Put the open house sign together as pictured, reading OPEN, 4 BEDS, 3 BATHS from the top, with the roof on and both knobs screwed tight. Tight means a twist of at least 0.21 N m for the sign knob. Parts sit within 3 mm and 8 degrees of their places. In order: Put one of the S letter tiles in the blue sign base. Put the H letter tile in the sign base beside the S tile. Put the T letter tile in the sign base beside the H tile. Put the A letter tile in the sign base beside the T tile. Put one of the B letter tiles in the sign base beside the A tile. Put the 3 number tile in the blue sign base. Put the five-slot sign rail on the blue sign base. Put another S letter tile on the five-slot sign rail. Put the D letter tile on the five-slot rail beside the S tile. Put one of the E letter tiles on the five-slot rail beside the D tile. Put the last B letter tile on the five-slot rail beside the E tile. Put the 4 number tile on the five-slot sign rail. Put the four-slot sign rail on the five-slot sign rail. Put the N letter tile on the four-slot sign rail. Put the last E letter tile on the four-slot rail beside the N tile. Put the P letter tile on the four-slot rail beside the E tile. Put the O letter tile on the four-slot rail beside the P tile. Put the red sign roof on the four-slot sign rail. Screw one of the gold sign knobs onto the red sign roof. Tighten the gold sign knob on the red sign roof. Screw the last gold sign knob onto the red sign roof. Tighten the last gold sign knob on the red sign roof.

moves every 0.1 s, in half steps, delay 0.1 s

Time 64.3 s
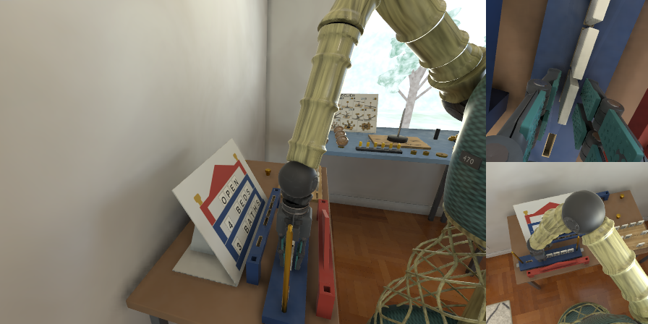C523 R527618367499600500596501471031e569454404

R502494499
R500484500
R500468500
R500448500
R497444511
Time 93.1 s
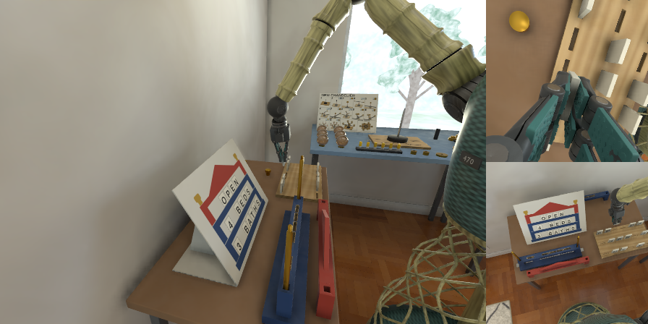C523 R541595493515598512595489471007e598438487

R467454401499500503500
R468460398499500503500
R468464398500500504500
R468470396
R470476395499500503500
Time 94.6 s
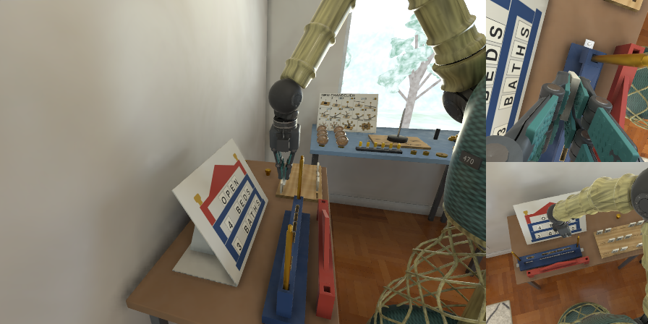C523 R532578408506599515596499471007e594424428

R537562485
R514558496
R503544501500500500500
R502530499
R502514499
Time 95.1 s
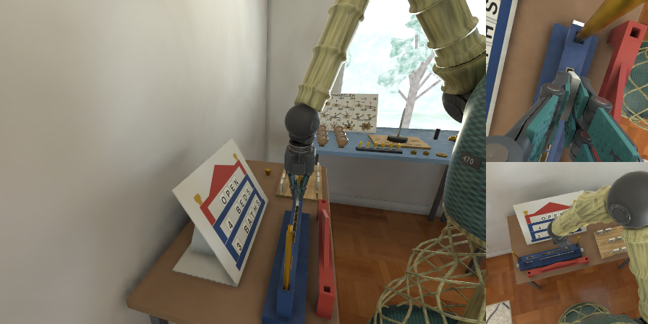C523 R538592405505599515596499471007e587430421

hold
hold
hold
R500500500
R500504500499500503500
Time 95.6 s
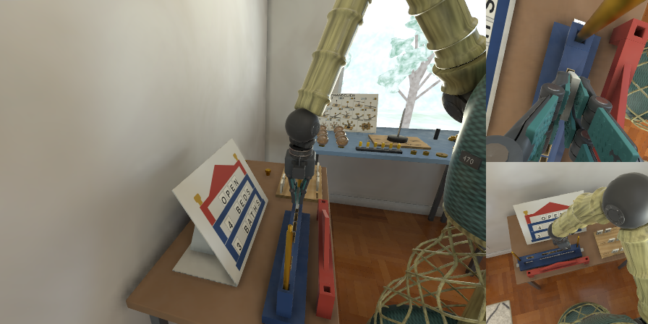C523 R539593405505599515596499471007e587431420

R500508500
R500510500
R500510500
R500510500
R500508500
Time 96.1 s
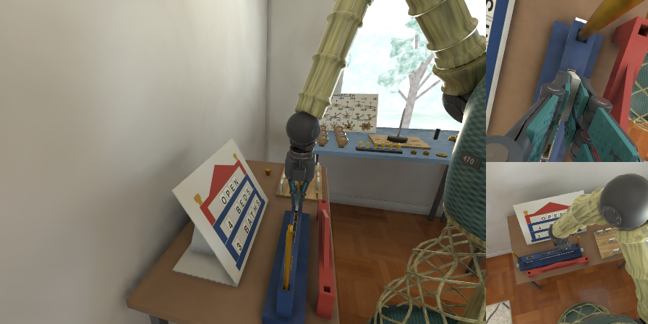C523 R538595405504599515596500471007e586432419

R500508500
R500510500
R500510500
R500508500
hold
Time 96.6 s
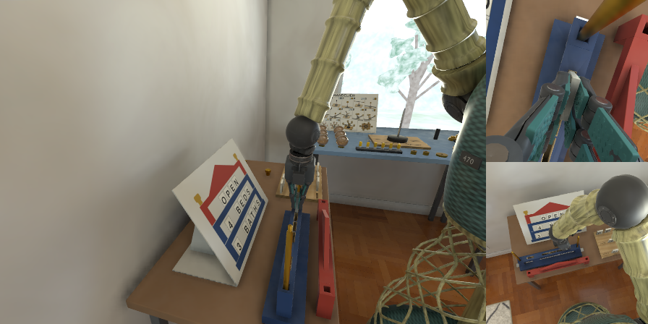C523 R538598405504599515596500471007e584433418

hold
hold
R502500499500500500523
hold
hold
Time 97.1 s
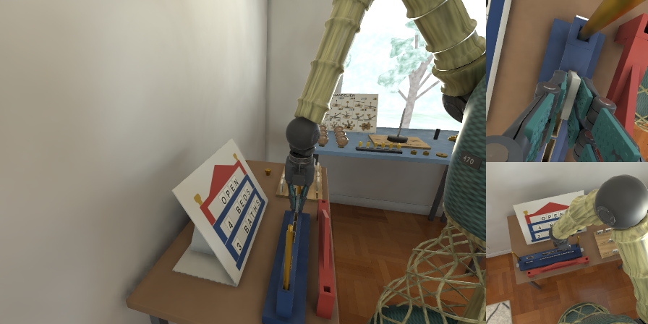C523 R539599405504599515596500471031e584434418

hold
R500494500
R500486500
R500470500
R500452500
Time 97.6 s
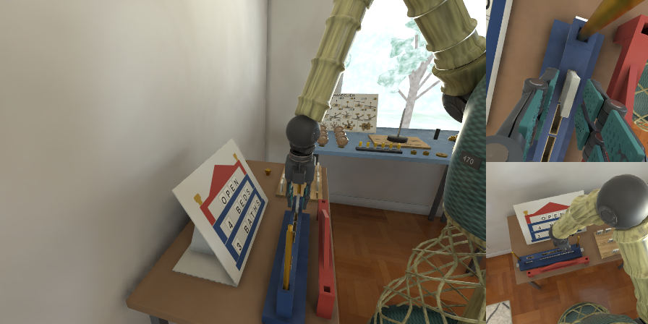C523 R539597405504599515596500471031e585433418

R508444498
R522448494
R543456493497500499500
R566460498
R581466515496500500500
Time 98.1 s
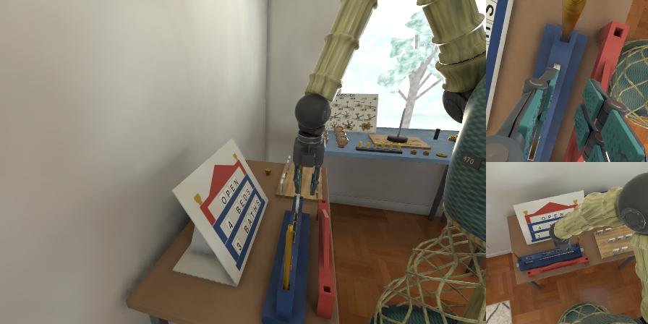C523 R545583404504599514596500471031e595423423

R587474537496500500500
R578488561496500500500
R560502578496500500500
R546514589495500499500
R534520596495500499500
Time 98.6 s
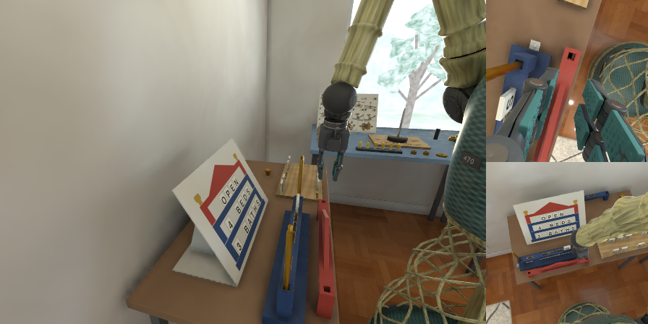C523 R566580421502600509596500472031e610414436

R525524597496500500500
R519528595497500502500
R516530597497500502500
R514530599
R514532599497500499500
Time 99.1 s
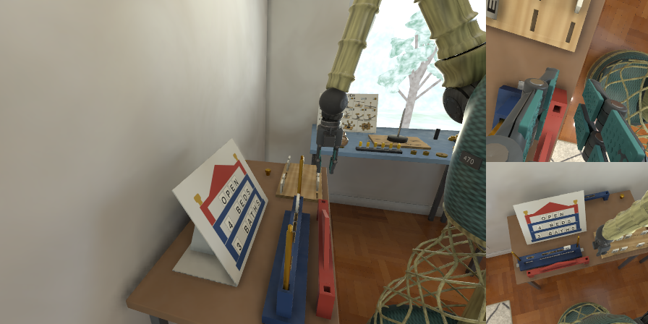C523 R571587445501600504596500471031e610416453

R515536596497500502500
R515544591497500502500
R518552585
R515558568500502500500
R510558545
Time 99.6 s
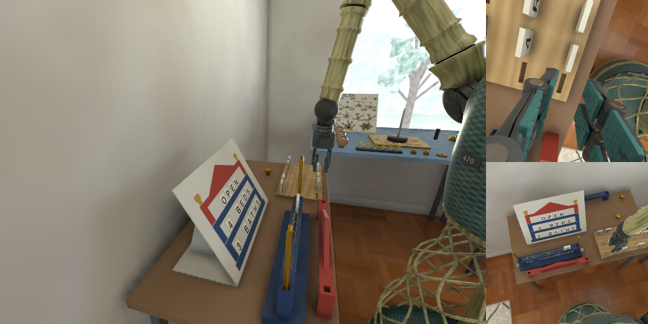C523 R576601470501600500596499471031e605427476

R507548524501500502500
R502534508
R500518500
hold
R500500500
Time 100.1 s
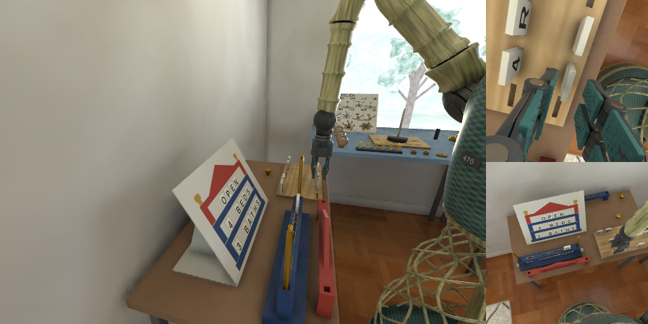C523 R577609473500600500596500471031e596432474

hold
hold
R500510500
R502520499
R499534498
R499542498
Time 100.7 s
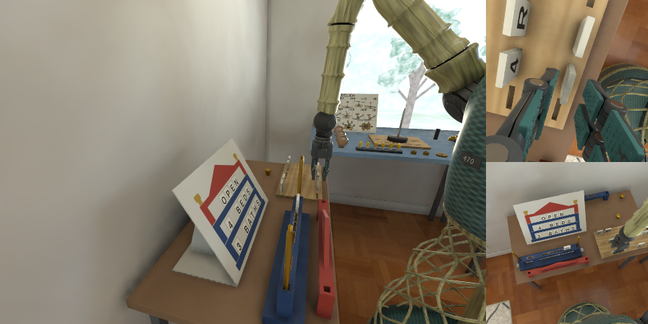C523 R577611474500600500596500471031e593434473

R500538500
R500524500
R500510500
hold
R500500500
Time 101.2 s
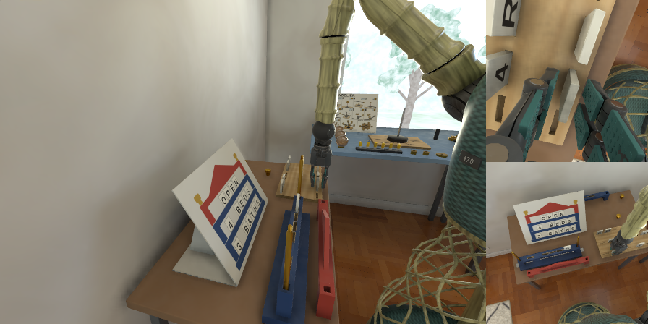C523 R577619474500600500596500471031e584442469

R502500499500500500470
hold
hold
hold
R500498500
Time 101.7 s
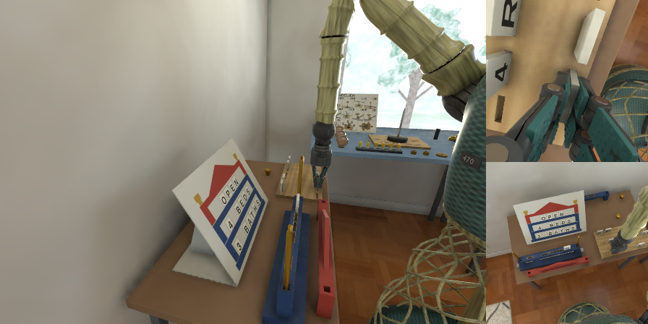C523 R577619473500600500596500471007e584442469

R500490500
R499478498
R499464498
R500452496
R497452479
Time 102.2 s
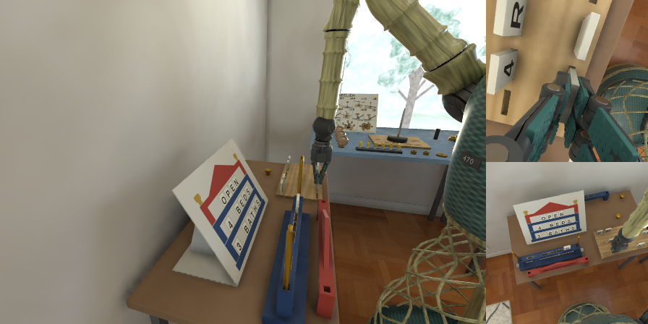C523 R577613473500600500596500471007e589438471

R493460457
R488462433
R484460414
R483458408
R483458405
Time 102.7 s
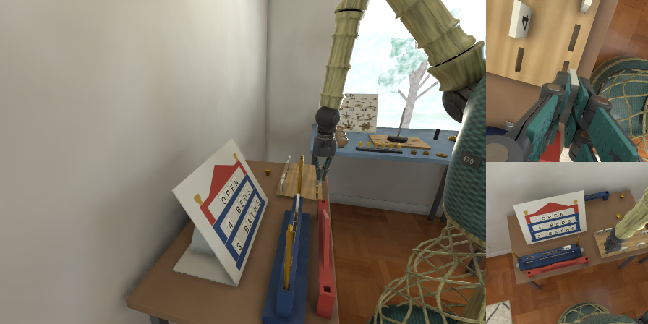C523 R574602457500600501596500471007e597427463

R481458405
R478456404
R478456404
R476458405
R473458404
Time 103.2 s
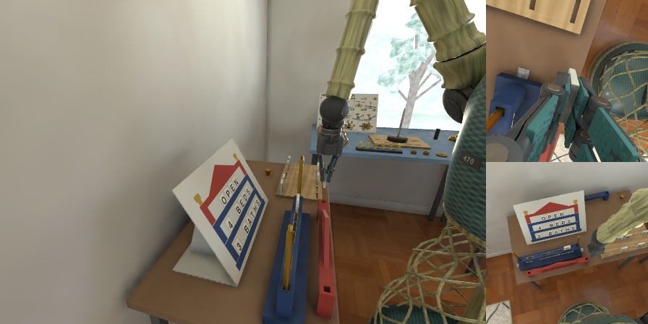C523 R568589429500600501596500471007e604418446

R468458407
R460456410
R452458415
R436464424
R424476431
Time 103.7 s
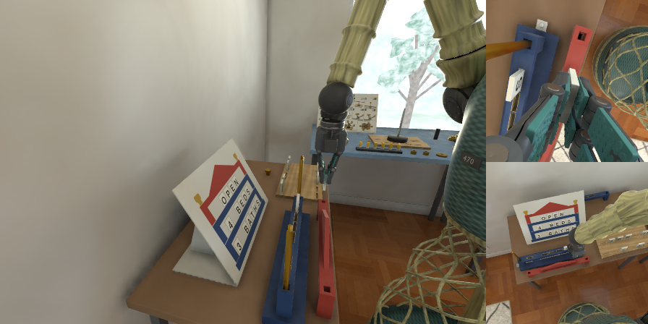C523 R558579408500600501596500471007e607416439

R414496442
R413516452
R427538467500500500500
R448554480
R473558490
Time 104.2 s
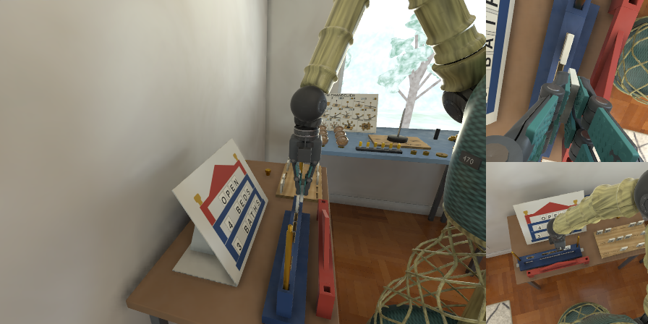C523 R538582395502600500596499471007e594424434

R492554498
R501542502
R503528501
hold
R500502500
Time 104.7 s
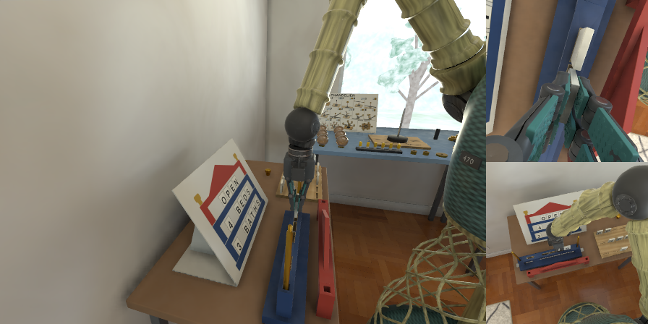C523 R535593394501600500596499471007e585432429

hold
hold
hold
R502500499
R502504499499498503500
R502506499
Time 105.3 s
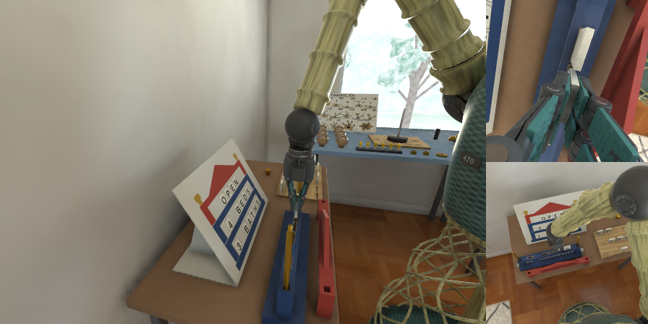C523 R535594394500600500596500471007e585432429

R500508500
R500510500
R500512500
R500512500
R500510500
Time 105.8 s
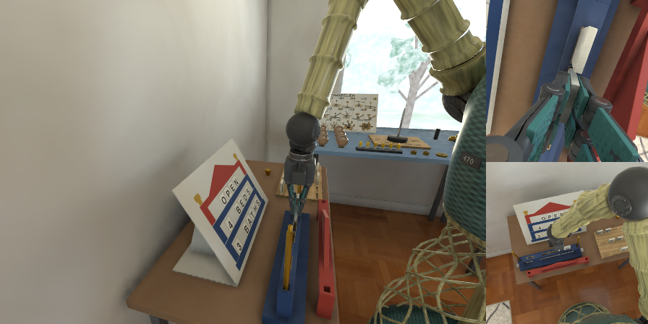C523 R536596394500600500596500472007e584433427

R500514500
R500514500
R500510500
hold
hold
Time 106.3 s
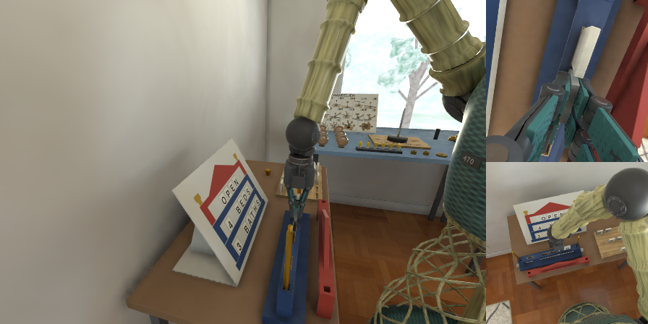C523 R536599394500600500596500472007e582435426

R500500500
hold
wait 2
R500500500500500500523
hold
hold
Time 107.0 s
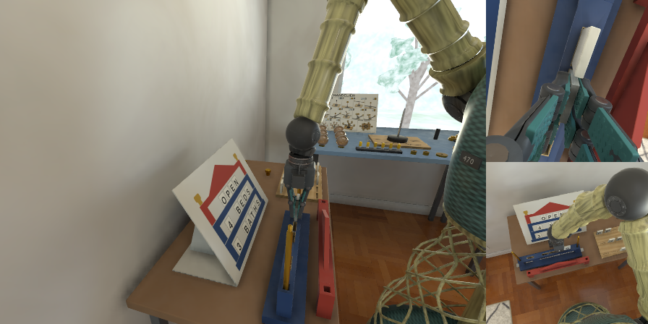C523 R536599394500600500596500472008e582435426

hold
R502496499
R502490499
R500476500
R499456498
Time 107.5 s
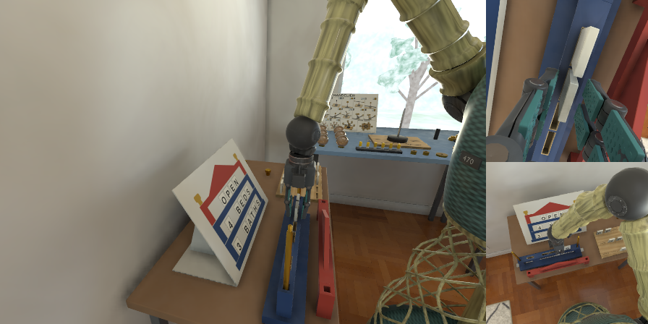C523 R536598394500600500596500472031e582434427

R496444505
R490450518
R479462536
R466470557
R461474575
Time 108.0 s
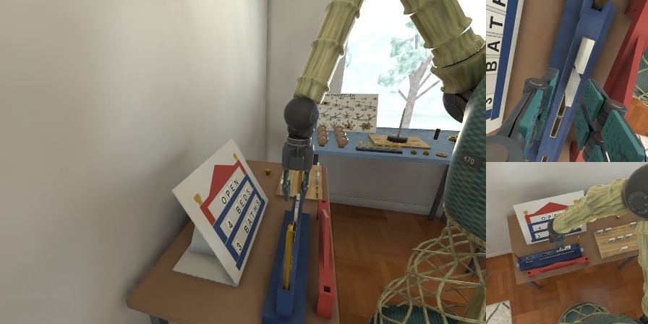C523 R533586398499600500596501472031e589428435

R461476591
R469484597
R480498600
R496510600502500499500
R513522597
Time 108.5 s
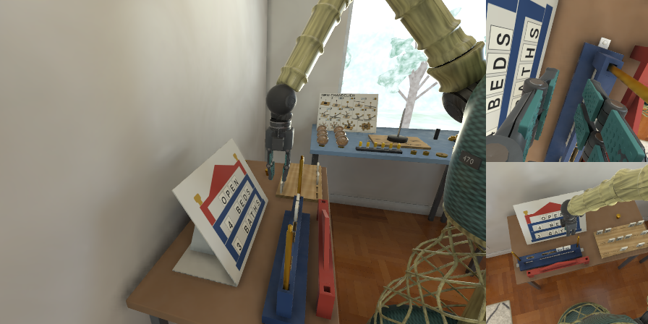C523 R525582425500600499596500472031e592430459

R526530594
R530534594
R530534594
R530536594
R526540591
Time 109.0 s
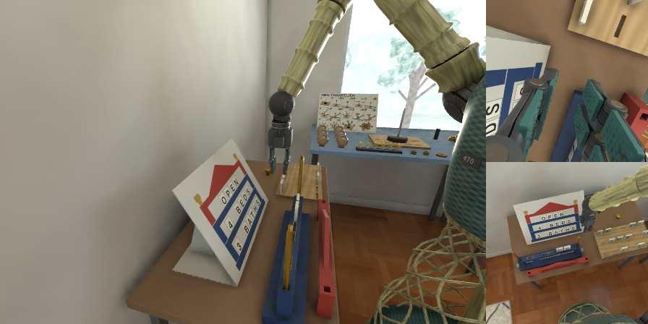C523 R531589449500600500596500472031e595432471

R526550582502502499500
R524558567
R514560547
R505552525
R502538511
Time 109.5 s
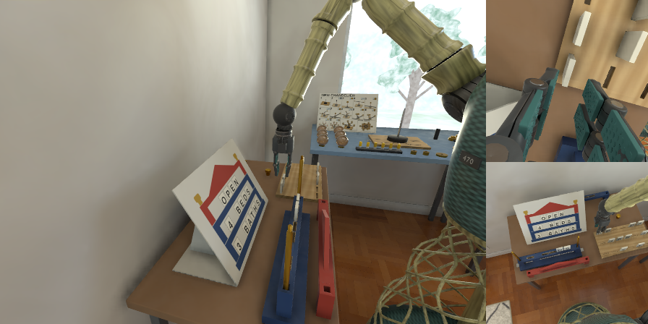C523 R537603469500600500596499471031e593440483

R500522500
hold
hold
R500498500
hold
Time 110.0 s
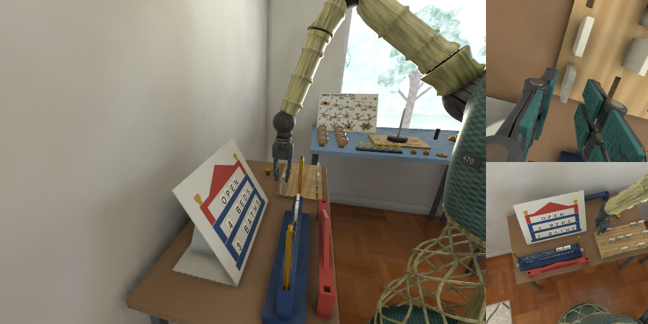C523 R537609470500600500596500471031e589444482

R500502500
R500510500
R502522499
R501538497
R501544497
R500534500
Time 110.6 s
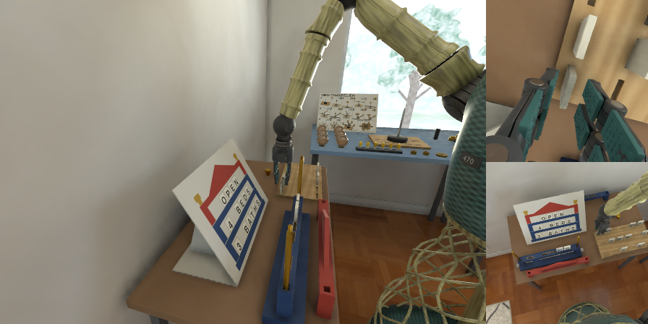C523 R537614470500600500596500471031e585447481

R500520500
hold
hold
R502500499500500500470
hold
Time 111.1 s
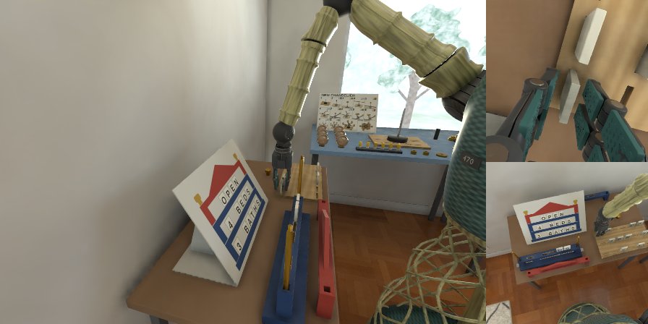C523 R537619470500600500596500471031e582450480

hold
R500498500
hold
R500490500
R499480498
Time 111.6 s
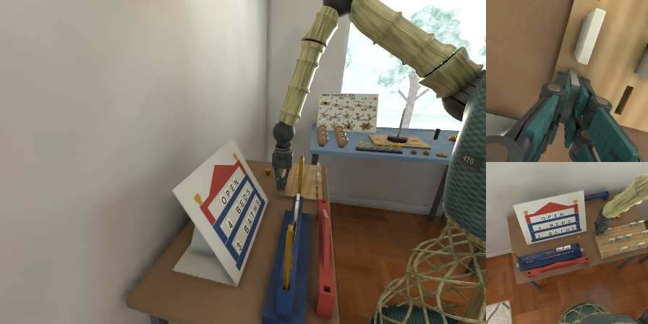C523 R537619470500600500596500471007e582450480

R499464498
R501450497
R495448480
R486454457
R476456433
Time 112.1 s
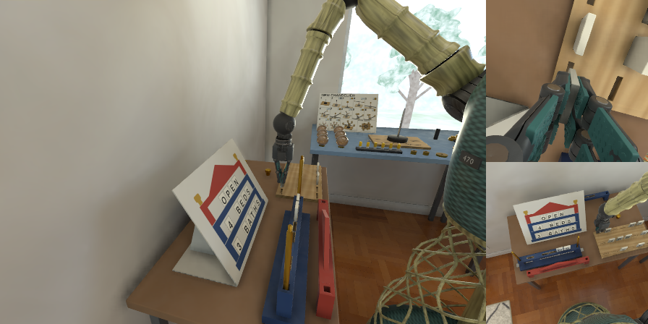C523 R537609469500600500596500471007e588444481

R472452417
R472448410
R472448405
R473452404e503480459
R473450404e503482459
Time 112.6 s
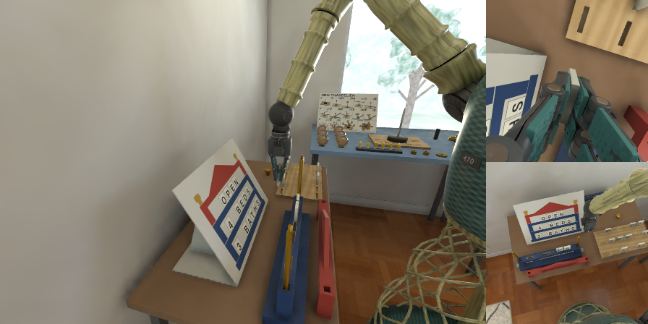C523 R530596447500600501596500471007e589436467

R476450405
R480452403
R490454401
R500456398
R509462397
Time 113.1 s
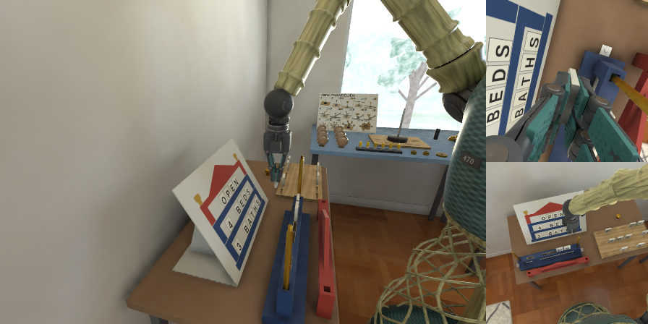C523 R524583421501600501596500471007e590430453

R517470395
R525486397
R530504401
R527530416
R522552436
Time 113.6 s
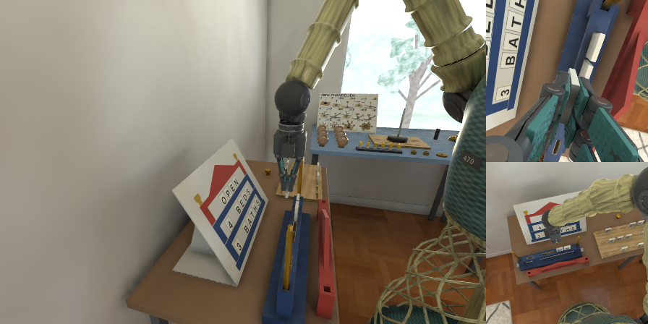C523 R529577393500600501596500471007e592426434

R513562462
R505558485
R503546498
R501532502
R501516502
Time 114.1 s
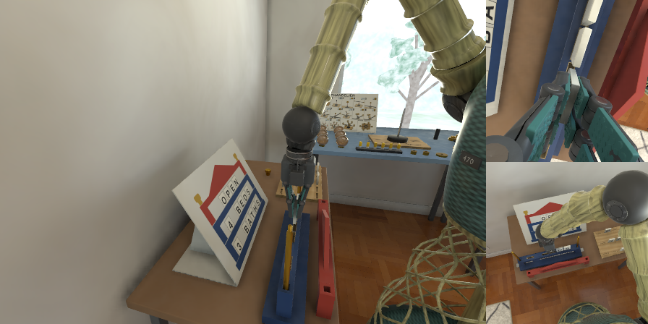C523 R532591383501600500596499471007e584433422

hold
hold
hold
hold
R500502500
R500504500
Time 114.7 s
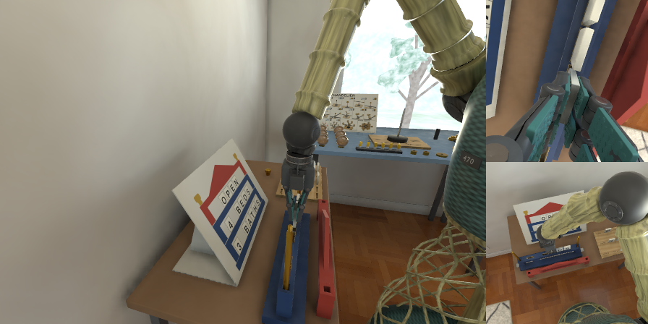C523 R532594383501600500596499471007e583434422

R500508500
R500510500500498500500
R502510499
R502510499
R500510500
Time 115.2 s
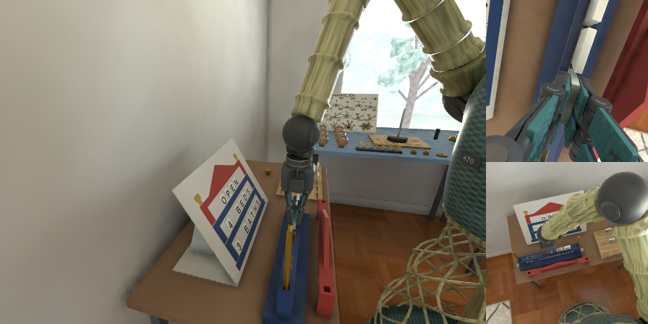C523 R532596383501600500596499472007e582435421

R500510500
R500512500
R500512500
R500508500
hold
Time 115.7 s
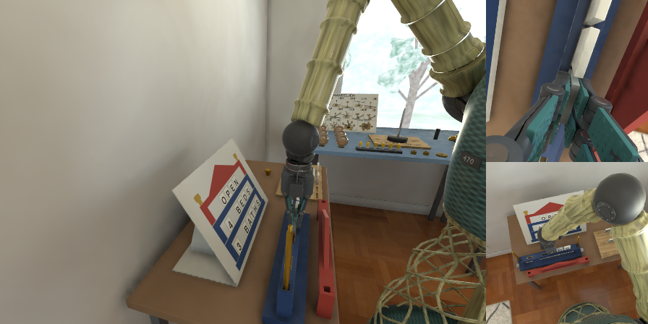C523 R532599383501600500596499472007e580437420

hold
hold
hold
R500502500
hold
hold
R500502500500500500523
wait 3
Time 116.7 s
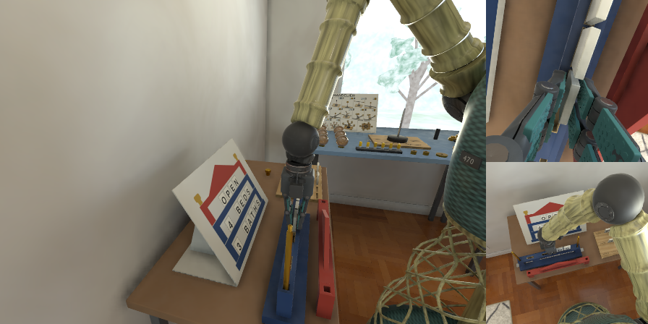C523 R532599384501600500596499472026e579438420

R502496499
R502486499
R500470500
R500452500
R498444508
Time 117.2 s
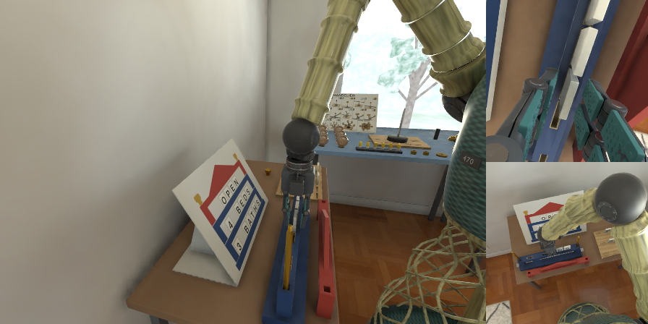C523 R532596383501600500596499472031e581436421

R493454527
R486466550
R479474575
R476476593
R477478602
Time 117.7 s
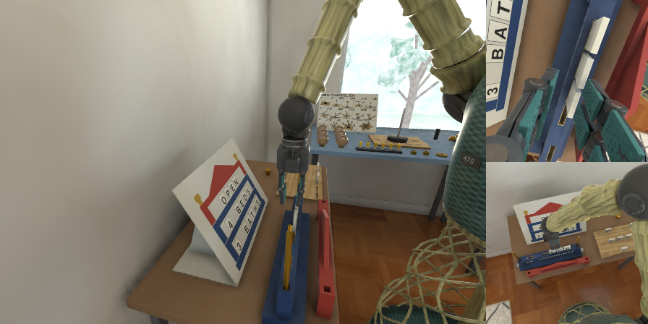C523 R529584396501600500596499472031e588429438

R481480605
R484484607
R489488607
R495492610
R503496610
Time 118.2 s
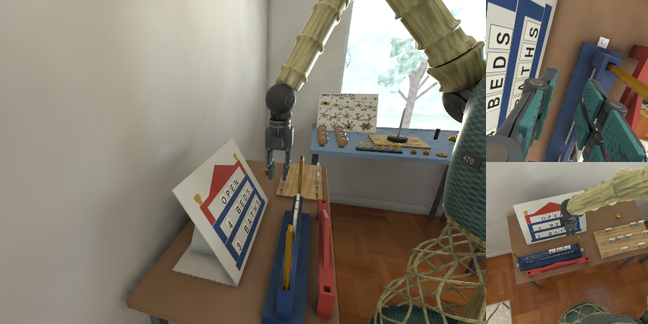C523 R525580423501600499596499472031e592429456

R511502609
R521508606
R531514603
R535518602
R537518601
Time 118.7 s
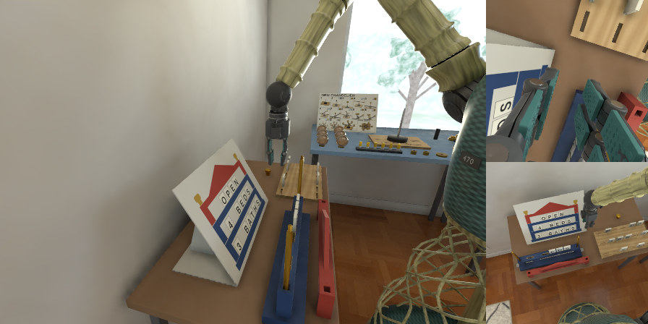C523 R529581452500600499596499472031e600430475

R538514603
R536510604e544510570
R533508603
R530506605
R532506604
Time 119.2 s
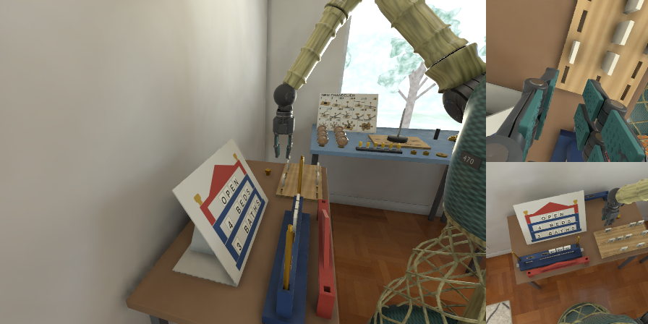C523 R539585480500600500596500472031e611433494

R535508602
R537514601
R539520600
R537526601
R535530598
